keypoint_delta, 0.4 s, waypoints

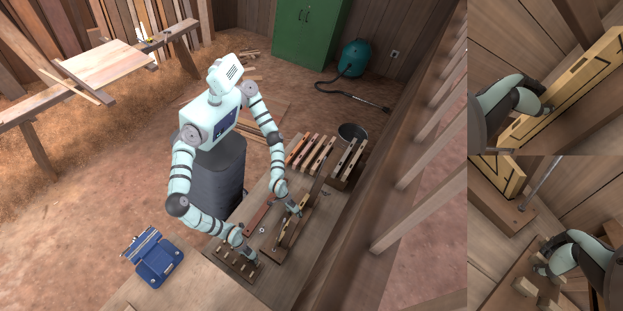R 79 1243 394, 0 100 0, 80 0 -60, 22, tips 12 22 104, 18 57 105, 4 56 105. L 301 1205 592, 10 99 -6, -82 12 56, 17, tips 12 -31 105, 18 -61 105, 3 -62 105. Base. Camera 1286, 0 77 64, 100 0 0

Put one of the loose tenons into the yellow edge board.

R500500500513500490486500510t501509500i500492500m500492500 L500499500512498491487502509t500485495i500506499m500507498 B500500500
